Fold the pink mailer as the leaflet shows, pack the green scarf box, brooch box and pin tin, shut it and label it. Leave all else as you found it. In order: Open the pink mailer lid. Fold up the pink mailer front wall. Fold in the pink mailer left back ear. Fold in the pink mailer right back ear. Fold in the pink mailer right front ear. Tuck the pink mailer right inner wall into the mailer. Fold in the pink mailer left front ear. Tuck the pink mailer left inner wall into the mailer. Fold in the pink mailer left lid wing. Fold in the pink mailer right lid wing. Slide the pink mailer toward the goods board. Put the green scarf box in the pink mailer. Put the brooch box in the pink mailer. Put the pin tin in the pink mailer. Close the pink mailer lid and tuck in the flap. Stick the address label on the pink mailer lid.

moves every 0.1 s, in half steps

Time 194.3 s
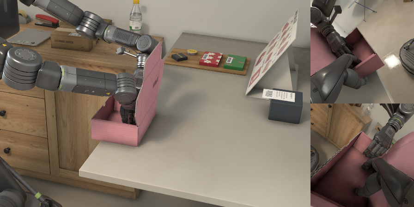C527 R487706604501600499525501597069t515508625i521593626m504592625r488595622l473595607e414635558 L491704641499600498527502596039t515469624i521415626m504415625r488417622l473423609e443655714

hold
Lt500499500
Lt500499500
hold
Lt500502500
Lt501494498i500505500m500503500r500501500l500495500
Lt502479492i500513499m500507499r500503500
Lt504465483i499522497m500512498r500505499
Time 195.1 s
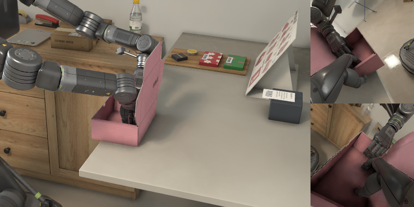C527 R487706604501600499525501597069t515508625i521593626m504592625r488595622l473595607e414635558 L491704642499600498527502596026t516461622i521420625m504419625r488419622l473418609e443655714

Lt504467481i499522496m500512497r500506499l500502500
Lt504468482i499522496m500511498r500506499l500502500
Lm501511498r500505500
Lt505469482i500520495r500505500l500502500
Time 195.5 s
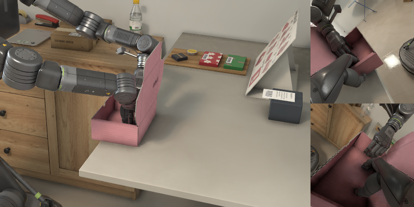C527 R487706604501600499525500597069t515508625i521593626m504592625r488595622l473595607e414636558 L492705642499600499526502596015t516457621i521427625m504426624r488425621l473420609e443655714

Lt505468481i500519495m501509498r500505500
Lt505468482r500505500
Lt504471483i499516496m500506499r500505499l499502500
Lt504474485i499515496m500506499r500504499
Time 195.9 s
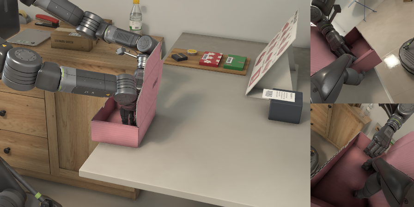C527 R487706604501600500525500597078t514500624i521593626m504592624r488595622l473595607e414636558 L491705642499600499526501596004t517449619i521431624m505430623r488430621l473422609e443655714

Li499516495m500507498r500504499l500502500
Lt504474484i500517495m500508498l500502500
Li500518495l500502500
Lm500508498l500502500
Lt503473483m500509497l500502500
Ll500502500
hold
Li499518494r500504500l500502500
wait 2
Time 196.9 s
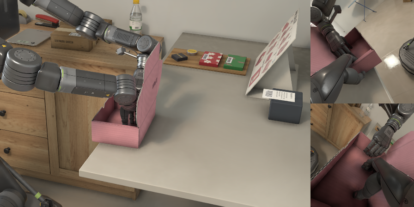C527 R487706604501600500525499597080t514498624i521594625m504593624r488595622l473595607e414636558 L491705642499600499527502596003t516449620i521431624m504431624r488431621l473429609e443655714

Lt503473483r501505499l500502500
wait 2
R490520495t501507500i500495500m500496501r500495500l500496502 L503498497m500510496l500502500
R490512495t501518500i500489500m500494501 L503502500
R490504495t502534498i500481500m500489500 L503506503
R493496495t504547492i500474498m501485499 L503508506t502474484i500519494r500505498l500501500
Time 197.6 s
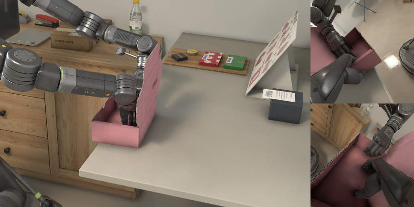C527 R487706603500600500525500597064t514509624i520586625m504589625r488590622l473592608e414636557 L491705642499600498527502596003t516449620i521431624m504431624r488431621l473431609e443655714

R495496497t503536493i500482498m501489499 L503508506
Rt500484501i501504500m500500501r500493500l500495501
Rt498465505i501519501m500509501r500499500l500499500
Rt498465505m500510501r500501500l500501500
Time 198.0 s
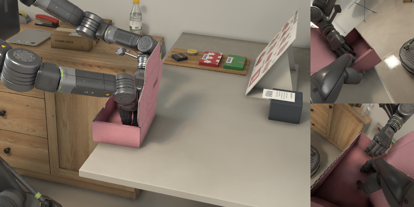C527 R486706603500600499525501597045t516521624i521580625m504583625r488586622l473588609e413635556 L492705642499600498527503596003t516449620i522431625m504431624r488431621l473431609e443655714

Ri500510500
Ri500503500 Lt502475485m501511496
L499498501500500500500
hold
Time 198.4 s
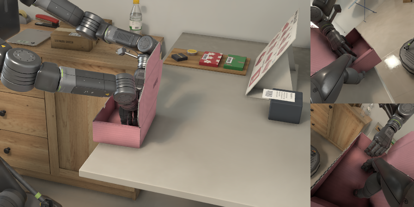C527 R486706603500600499525501597070t515504625i521589625m504589625r488590622l473591609e413635556 L492705642499600497527503596003t516449621i522431625m505431624r488432621l473431609e443655714

hold
hold
hold
R492496500 L496504501501498499500
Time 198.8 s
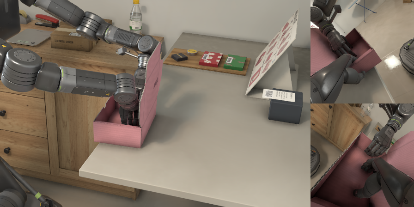C527 R486706603500600499525501597070t515504625i521589625m504589625r488590622l473591609e413635556 L492705642499600497527503596003t517449621i522431625m505431624r488432621l473431609e443655714

R490496501 L493508504503498497500t501476485
R492496500
R496492498
R499472499
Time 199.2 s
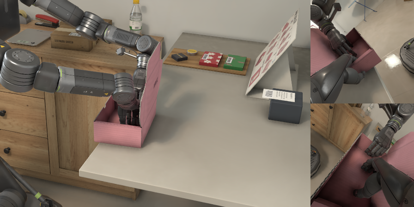C527 R485705603500600499525501597070t515504625i521589625m504589625r488590622l473591609e413635555 L492705642500600498526502596003t516449621i522431625m505431624r488432621l473431609e443656715

R500448500
R499430501
R497424500 Lt501477486m500511495
R494422500500504500500e496456474
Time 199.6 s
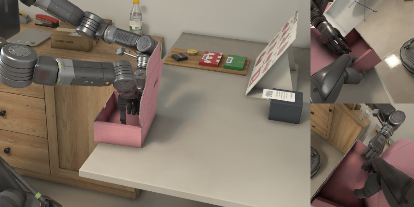C527 R485694603500600499525501597070t515504625i521589625m504589625r488590622l473591609e412629551 L492705642500600498526502596003t516449621i522431625m505431623r488432621l473431609e443656715

R489426499501510499500e488454465
R475442499504530496500
R461462495507548493500
R449480494509560492500
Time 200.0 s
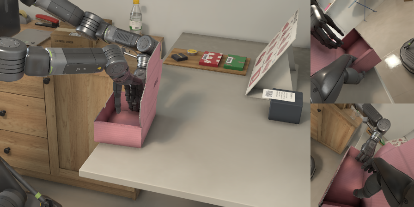C527 R482683602503600501541498591070t515504625i521589625m504589625r488590622l473591609e407621541 L492705642500600498526502596003t516449621i522431625m505431623r488432621l473431609e443656715

R449488497510562491500
R452492503512558492500
R454494509513552494500e461494465 Lt501477487m500512495l500499500
R458496513510552493500e463528474
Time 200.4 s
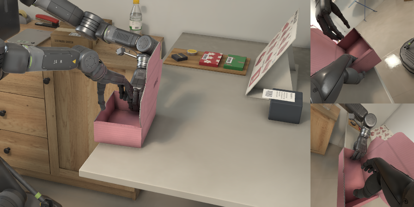C527 R474681602509599505570490571070t515504625i521589625m504589625r488590622l473591609e397615530 L492705642500600498526502596003t516449621i522431625m505431623r488432621l473431609e443656715

R461500519507554493500
R469498531506558492500 Ll500501500
R479502554505560490500
R490502579505560488500
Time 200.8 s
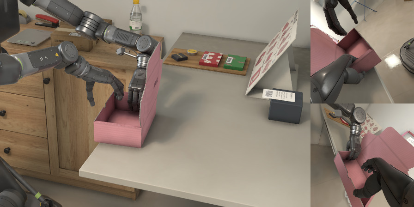C527 R466681607516599506590483541070t515504625i521589625m504589625r488590622l473591609e394627530 L492705642500600498526502596003t516449621i521431625m504432623r488432621l473431609e443656715

R500504599503558489500
R505506608502556490500e582568625
R508508614499554490500e583554643
R507510609499552490500e569548653
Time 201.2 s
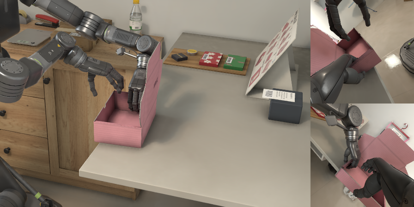C527 R467682625524597501597476504070t515504625i521589625m504589625r488590622l473591609e408641552 L492705642500600498526502596003t516449621i521431625m504431623r488432621l473431609e443656715

R504508598499546490500e551538645
R501506577499538493500e533528621
R500502543
R499498514
